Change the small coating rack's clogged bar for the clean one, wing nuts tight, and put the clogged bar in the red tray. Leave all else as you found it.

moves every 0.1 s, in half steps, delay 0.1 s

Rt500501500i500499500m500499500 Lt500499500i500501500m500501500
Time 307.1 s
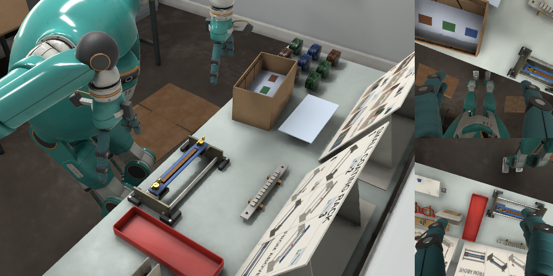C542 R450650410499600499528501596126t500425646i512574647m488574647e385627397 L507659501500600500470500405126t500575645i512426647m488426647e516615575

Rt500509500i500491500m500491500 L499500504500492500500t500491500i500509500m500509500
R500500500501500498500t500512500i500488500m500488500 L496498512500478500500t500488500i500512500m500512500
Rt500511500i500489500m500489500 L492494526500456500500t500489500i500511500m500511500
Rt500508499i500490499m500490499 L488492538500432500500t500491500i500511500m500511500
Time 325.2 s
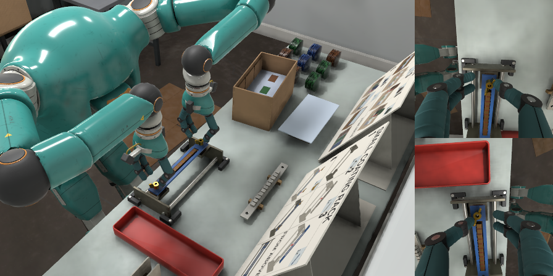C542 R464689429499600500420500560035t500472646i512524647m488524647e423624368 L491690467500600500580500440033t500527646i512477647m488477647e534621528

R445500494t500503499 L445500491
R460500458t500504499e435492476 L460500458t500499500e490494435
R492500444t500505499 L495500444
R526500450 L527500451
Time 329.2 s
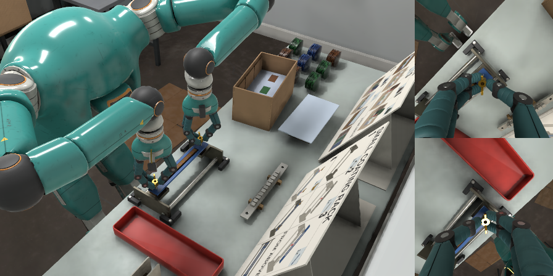C542 R466688423500600500401500485005t500489645i512511646m488511647e418625366 L493688460500600500599500514005t500512645i512489647m488490646e533619523

R533492483500514500500 L525492474500514500500
R558496469500526500500e518496509 L545498451501526502500
R579500457497538500500e530498514 L562502434500538500500
R589506451499544498500e533506514 L570506428500544500500
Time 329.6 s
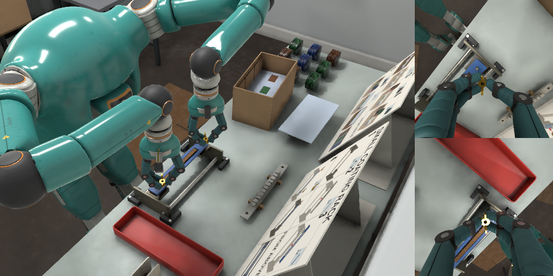C542 R475686418500600500400500500005t500489645i512511646m488511647e422625367 L500687452500600500600500500005t500512645i512489647m488490646e533620518

R588512452499546498500e538510517 L571512429500548500500
R573526462499548498500 L558526441499548498500
R552546475499548498500 L542546460499548498500
R527566485499546498500 L523564478499548498500
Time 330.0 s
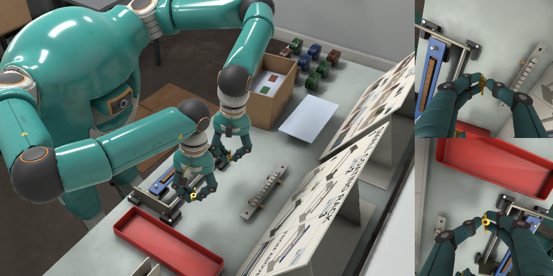C542 R492691409500600500406500534005t500489645i512511646m488511647e430629371 L513691439500600500594500465005t500512645i512489647m488490646e532627510

R509576495499542498500 L506576492499542498500
R500562500500530497500 L500564500499530498500
R498542501500516497500 L500544500498516501500
R500524500499506498500 L500524500500506500500
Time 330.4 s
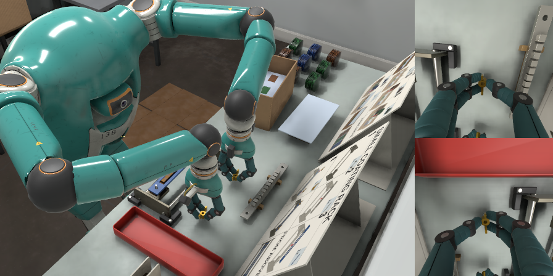C542 R495704407500600500418500558005t500489645i512511646m488511647e431636371 L515705437500600500581500441005t500512645i512489647m488490646e532634509

R500514500 L500514500500502500500e500502500
R500506500 L500504500e500494500
Re501494502
hold
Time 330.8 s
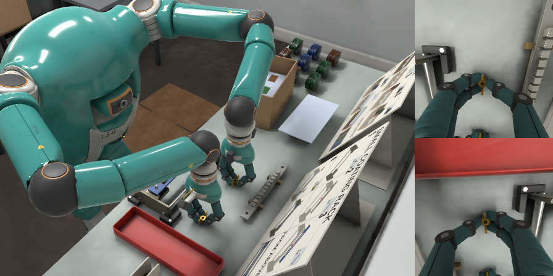C542 R495707407500600500419501559005t500489645i512511646m488510646e431636371 L515708437500600500580500440005t500512645i512489647m488490646e532634509

hold
hold
hold
R500500500t500505498i500496498m500496498 Lt500495498i500505498m500504498
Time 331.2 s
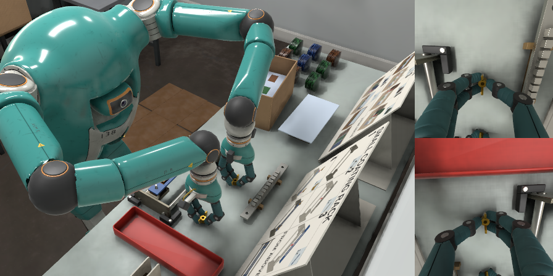C542 R495707407500600500419501559005t500489645i512511646m488510646e431636371 L515708437500600500580500440005t500512645i512489647m488490646e532634509

R500498500t500501500i500499500m500500501 L500498500t500501500i500501500m500501500
Rt500498500i500502500m500502500 L500496500t500502500i500498500m500498500
R500494500t500497500i500503500m500503500 L500494500t500502500i500497500m500497500
R500490500t500496500i500504500m500504500 L500488500t500503500i500496500m500496500
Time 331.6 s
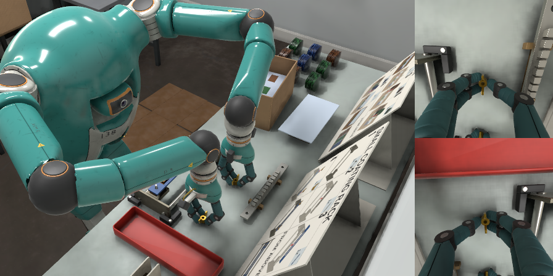C542 R495707407500600500419501559009t500486645i512512647m488512647e431636371 L515707437500600500580500440009t500514645i512488647m488489647e532634509

R500480500t500492500i500508500m500509500 L500476500t500507500i500491500m500491500
R500462500t500490500i500511500m500511500 L500450500t500515500i500485500m500484500
R500444500i500509500 L496428501t500513500m500486500
R500432500 L479424502
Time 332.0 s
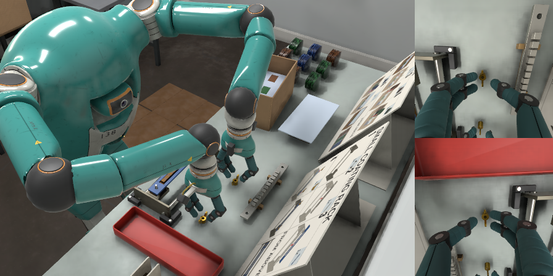C542 R495699407501600500419501559028t500477645i512522647m488522647e431632371 L515697437500600500580500440033t500526646i512476647m488476647e532629510

R500432500t500498500 L459436504
R500448500 L433460507
R500466500 L407484510500500500500
R500484500 L394498511
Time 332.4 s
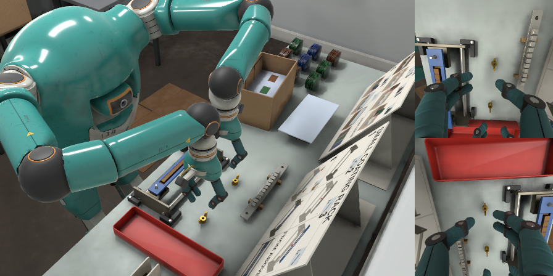C542 R494687407500600500419501559032t500475646i512524647m488524647e430627371 L501688439500600500580500440040t500529646i512472647m488472647e530623508

L393504512
L407512510
L426520508
L454528505e489506475
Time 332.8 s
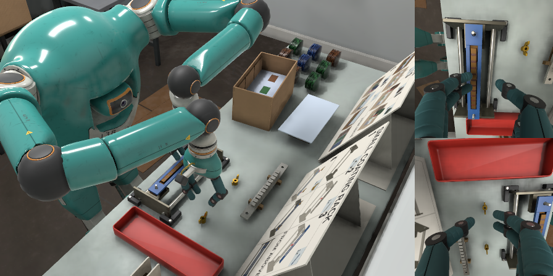C542 R495687407500600500419501559032t500475646i512524647m488524647e430627371 L481690441500600499580499440041t500529646i512472647m488472647e527623500

Re501494502 L479532502
L493526501
L500516500
hold
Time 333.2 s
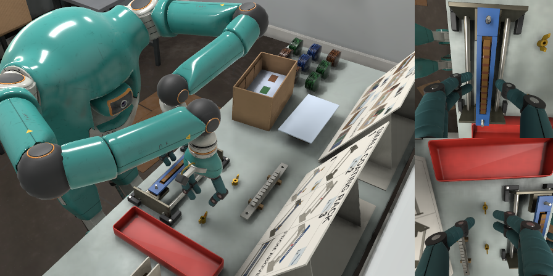C542 R495687407501600500419501559032t500475646i512524647m488524647e430626371 L478695441500600500580500440041t500529646i512472647m488472647e526625498

L500502500
L500500500
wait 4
Lt500495500i500506500m500505500
hold
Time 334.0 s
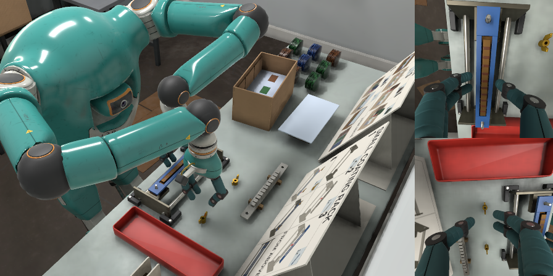C542 R495687407500600500419501559032t500475646i512524647m488524647e430626371 L478696441500600500580500440039t500529646i512472647m488472647e526625498

Lt500495500m500505500
Lt500495500i500506500m500505500
Lt500495500i500506500m500505500
Lt500499500i500506500m500505500
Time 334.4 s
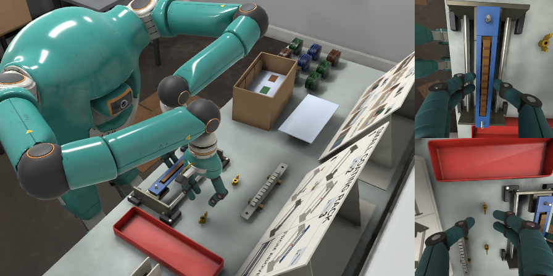C542 R495687407500600500419501559032t500475646i512524647m488524647e430626371 L478696441500600500580500440028t500523646i512479647m488479647e526625498

Lt500501500i500501500m500502500
Lt500490497i500508497m500506498
Lt500480493i500514495m500512496
Lt500474488i500519492m500517493
L500498500t500475489
L500492500i500520492m500518493
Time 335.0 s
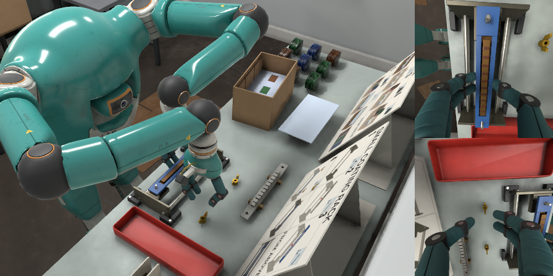C542 R495687407500600500419501559032t500475646i512524647m488524647e430626371 L478696441500600500580500440024t500521645i512480647m488480646e526625498

L500484500
L500476500
L500470500
R500500500501502502500 L500460500
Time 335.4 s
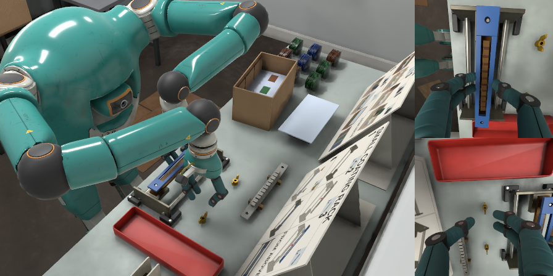C542 R495687407500600500419501559032t500475646i512524647m488524647e430626371 L478691441500600500580500440024t500521645i512480647m488480646e526623498

L501452504
R500500500500500500500 L507450512
R498500507 L519446526
R493500519 L535438544
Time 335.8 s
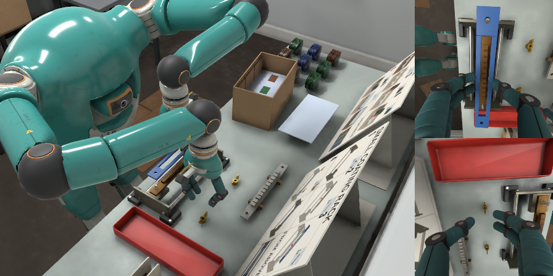C542 R494687408500600500419500559032t500475646i512524647m488524647e430626371 L480680444500600500580500440024t500521645i512480647m488480646e527617503

R484500540 L548442564
R475502560 L559458579
R468502577 L562470586e520488611
R463502586 L565472589e514492619
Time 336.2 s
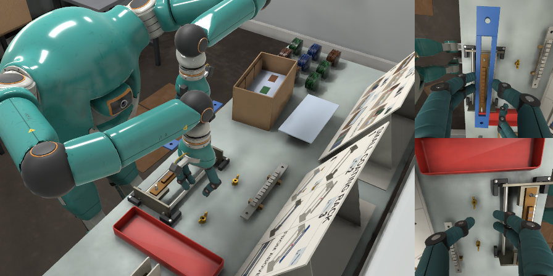C542 R489687420500600500419500559032t500475646i512524647m488524647e432625373 L492670460500600499580499440024t500521645i512480647m488480646e532613524

R461504588 L565474589e504494620
R463508586 L566476588e494498617
R470512573 L557474577
R477522551500500500500 L543482560
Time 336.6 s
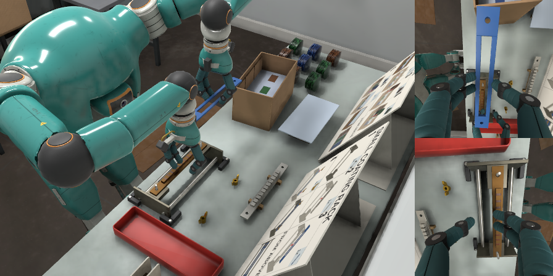C542 R481689438500600500419500559032t500475646i512524647m488524647e439625378 L506665479500600499580499440024t500521645i512480647m488480646e531612549

R486530530e516510510 L528488536
R495534512e508512504 L512494514
R498528501
R500518500
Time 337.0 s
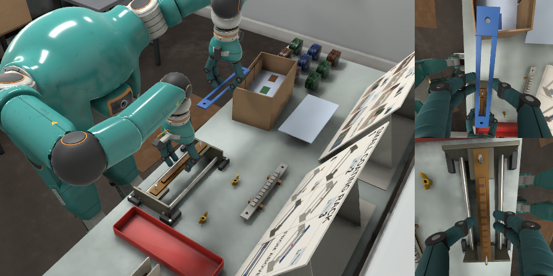C542 R480695442500600500420500559032t500475646i512524647m488524647e441627379 L510663483500600500580500440024t500521645i512480647m488480646e530613556

R500510500
R500502500
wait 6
Rt500505500i500495500m500495500
hold
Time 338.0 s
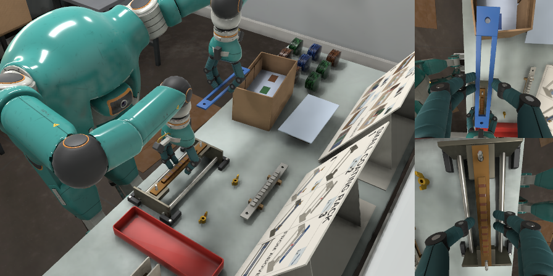C542 R480696442500600500420500559032t500475646i512524647m488524647e441628379 L509664483500600500580500440024t500521645i512480647m488480646e530613555

Rt500505500i500495500m500495500
Rt500505500i500494500m500495500
Rt500505500i500495500m500495500
Rt500505500i500498500m500494500
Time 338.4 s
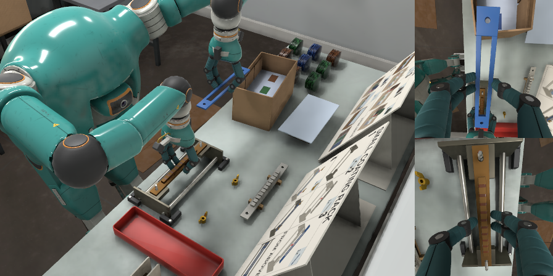C542 R480696442500600500420500559020t500481646i512518647m488519647e441628379 L509664483500600500580500440024t500521645i512480647m488480646e530613555

Rt500505498i500495498m500495498
Rt500516493i500486495m500487495
Rt500526486i500478490m500479490
Rt500528485i500477490m500478490
R500496500t500528485i500476490m500477490 Lt500477491m500519493
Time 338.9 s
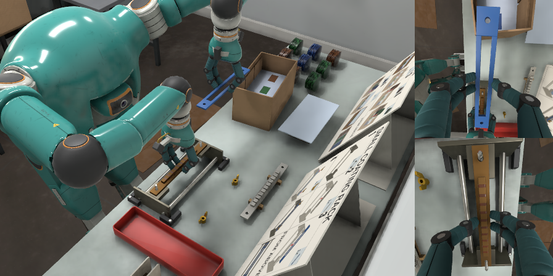C542 R480696442500600500420500559016t500484645i512517646m488517646e441628379 L509664483500600500580500440024t500521645i512480647m488480646e530613555

R500490500
R500480500502500499500
R500472500
R500462500
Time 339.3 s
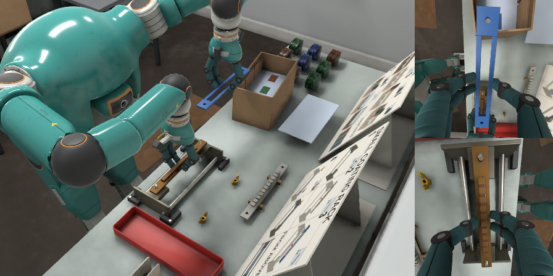C542 R480693442500600500420500559016t500484645i512517647m488517646e441627379 L509664483500600500580500440024t500521645i512480647m488480646e530613555

R500456500
R499462493498504501500
R499476483500510500500
R493488464500522500500
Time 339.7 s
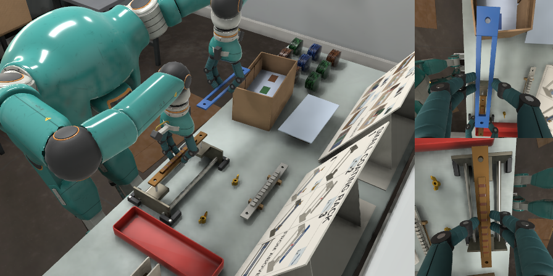C542 R480686440500600500422500562016t500484645i512516647m488517646e439623378 L510664483500600500580500440024t500521645i512480647m488480646e530613555

R491490442500542500500e456490469 L500500500
R488492424500560500500e441486464
R487496417500574500500e434490462
R489496412499580498500e435496466
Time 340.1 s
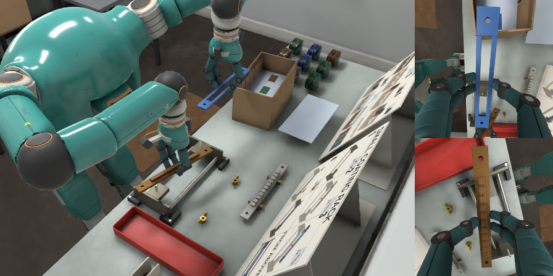C542 R477684425500600500454500589016t500484645i512516647m488517646e427621371 L510663483500600500580499440024t500521645i512480647m488480646e530613555

R488500411500582500500e435498469
R488496411499582498500e434492474
R486500412497584500500e441494479
R488500414497580500500
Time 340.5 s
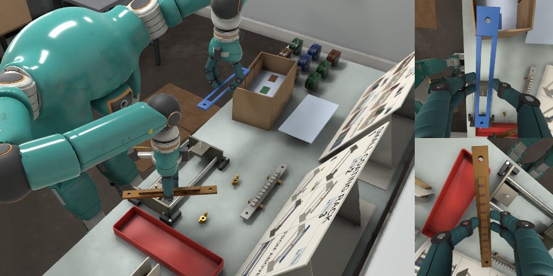C542 R475684405500600500515500599016t500484645i512516647m488517646e413620365 L510663483500600500580500440024t500521645i512480647m488480646e530612555

R489510418500574500500
R490520430500560500500
R493534448500540500500
R494542468498522501500
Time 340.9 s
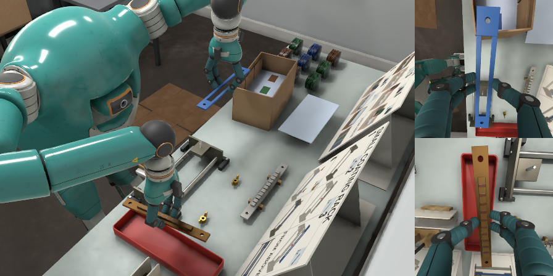C542 R473689390500600501556500583016t500484645i512516647m488517646e405623362 L510664483500600500580500440024t500521645i512480647m488480646e530613555

R497536484499510498500
R500522494499502498500
hold
hold
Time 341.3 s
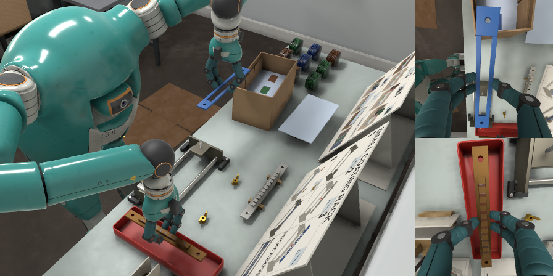C542 R472695388500600500560500580016t500484645i512516647m488517646e404625361 L510664483500600500580500440024t500521645i512480647m488480646e530613555

hold
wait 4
R500506500
R502516499
R500524497
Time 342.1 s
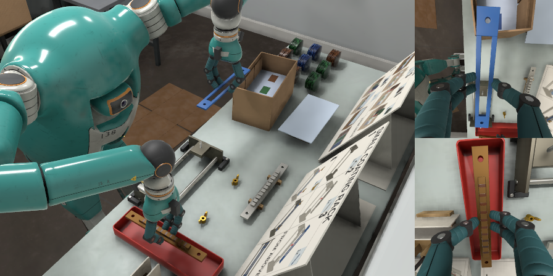C542 R473696388500600500559500580016t500484645i512516647m488517646e404626361 L510664483500600500580500440024t500521645i512480647m488480646e530613555

R500528497e502506499
R500528497e506506500
R502524499e504510499
R500518500e506508500
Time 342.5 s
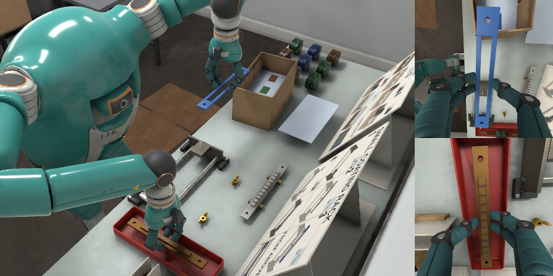C542 R473702387500600500560500580016t500484645i512516647m488517646e405628361 L510664483500600500580500440024t500521645i512480647m488480646e530613555

R498514501
hold
hold
hold
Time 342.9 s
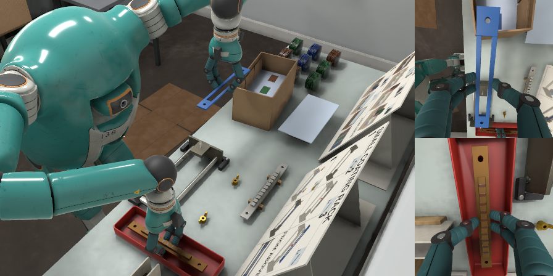C542 R473705387500600500560500580016t500484645i512516647m488517646e406629361 L510664483500600500580500440024t500521645i512480647m488480646e530613555

Rt500521490i500482492m500483493
Rt500507497i500493498m500494498
R500496500t500499500i500501500m500501500
R500494500t500498500i500502500m500502500
R500484500t500497500i500503500m500503500
R501474502i500504500m500503500
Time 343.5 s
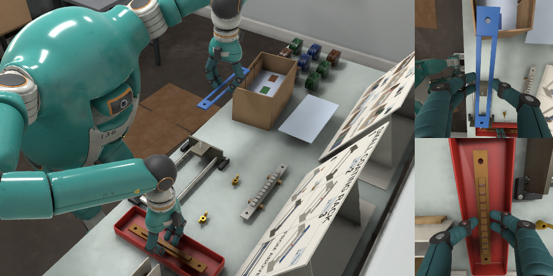C542 R473703387500600500560500580020t500481645i512518647m488518647e405628361 L510664483500600500580500440024t500521645i512480647m488480646e530613555

R505452503500498500500t500497500
R512432508500496500500
R530430520500486500500
R550442531501470502500t500499500i500500499
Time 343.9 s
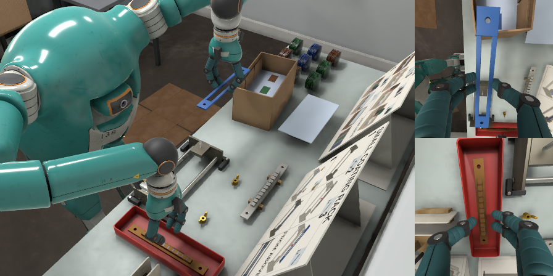C542 R476690390501600500555500583026t500478645i512522647m488521647e407623362 L509664483500600500580500440024t500521645i512480647m488480646e530613555

R571464547501450502500e577488526
R585486557501436502500e592498535
R591498562500428500500e600508544
R594500562500426500500e598514551
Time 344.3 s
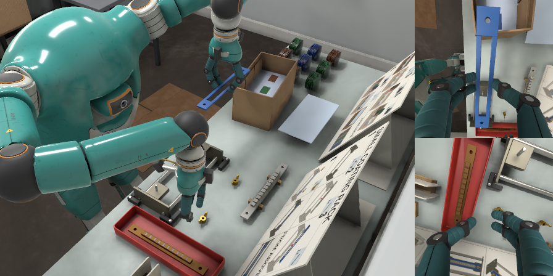C542 R493686401500600501514499599026t500478645i512521646m488521647e426623370 L510664483500600500580500440024t500521645i512480647m488480646e530613555

R594500562500426500500e594512559
R593502563500426500500e589514566
R593498563499426498500e583508574
R593500563500426500500
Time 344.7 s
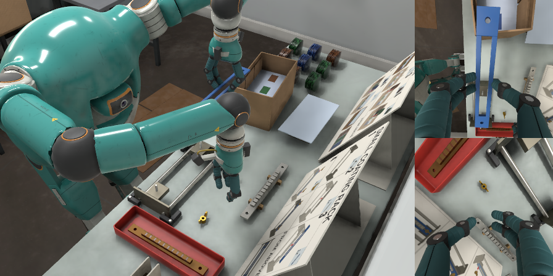C542 R514686415499600500459499591026t500478645i512521646m488521647e446626384 L510664483500600500580500440024t500521645i512480647m488480646e530613555

R590504560500430500500
R583512555502436499500
R566532544500454497500
R546550529499472498500
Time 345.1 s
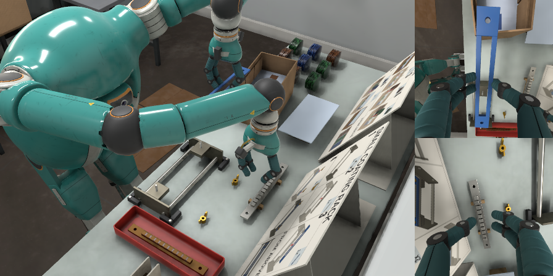C542 R531689427499600501423499564026t500478645i512521646m488521647e461631404 L510664483500600500580500440024t500521645i512480647m488480646e530613555

R526550515499486498500
R514536507
R504520502
hold
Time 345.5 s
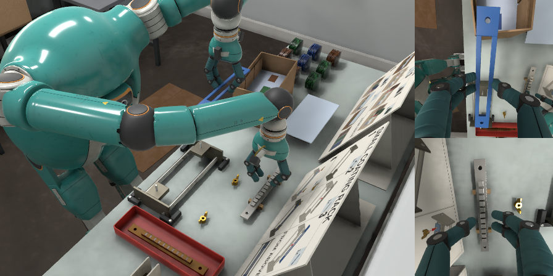C542 R535697429499600500420499559026t500478645i512521646m488521647e463636409 L510664483500600500580500440024t500521645i512480647m488480646e530613555

hold
hold
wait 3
R503506500t500498500i500502500m500502500
R504512499
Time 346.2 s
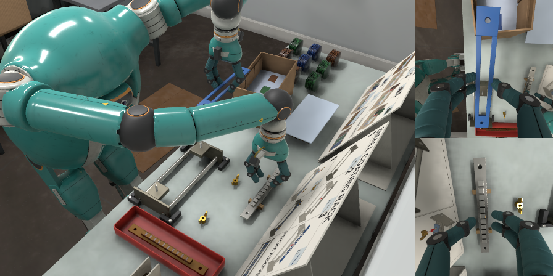C542 R535697429500600500420500560026t500478645i512521646m488521647e463636409 L510664483500600500580500440024t500521645i512480647m488480646e530613555

R504520499
R503526500
R500528500
R500524500
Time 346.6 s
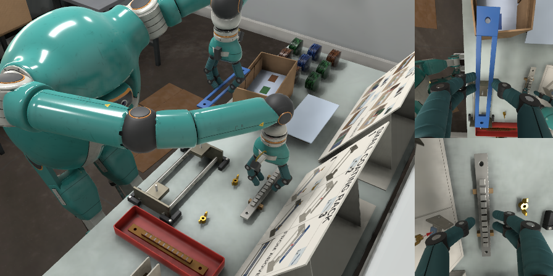C542 R536702429500600500420500560030t500476645i512523646m488523647e464639410 L510664483500600500580500440024t500521645i512480647m488480646e530613555

R500518500
R500514500
hold
hold
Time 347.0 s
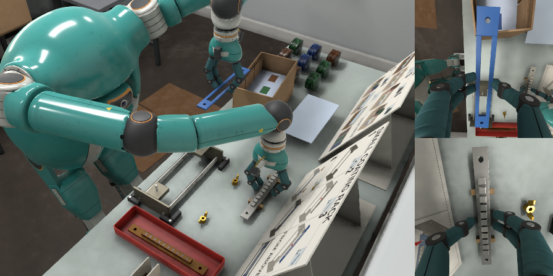C542 R536706429500600500420500560030t500476645i512523646m488523647e464641410 L510664483500600500580500440024t500521645i512480647m488480646e530613555

hold
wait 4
Rt500504500i500496500m500494500
hold
Rt500504500i500496500
